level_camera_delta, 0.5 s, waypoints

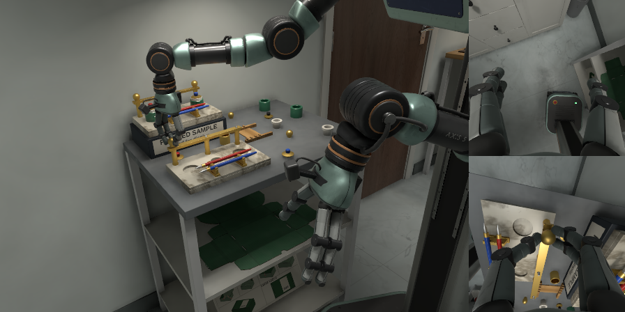R -206 428 941, -2 100 3, -72 -4 69, 14, tips 0 -16 145, 12 15 146, -12 15 146. L 80 393 448, -41 91 -7, -16 0 99, 126, tips 0 75 145, 12 -74 147, -12 -74 147. Base. Camera 534, -3 46 89, 100 6 0

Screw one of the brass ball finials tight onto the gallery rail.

R499500500501630500486t500514494i500487495m500489496 L500500500 B500500500
